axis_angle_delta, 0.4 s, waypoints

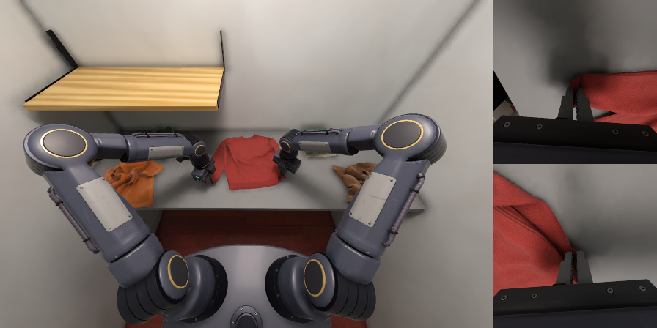R 496 -177 826, 7 -5 -100, -64 -77 0, 6. L 453 170 826, -2 -7 -100, 96 -27 0, 5. Base. Head 0 52. Camera 49 0 1468, 61 0 -79, 0 -100 0

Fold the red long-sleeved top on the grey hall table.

right position: -0.5 -1.9 2.0; gripper: 0.0
left position: 0.0 1.8 2.0; rotation: 0.52 -0.13 -0.84 6.5; gripper: 0.7
base: 0.0 0.0 0.0
head: 0.2 -0.1
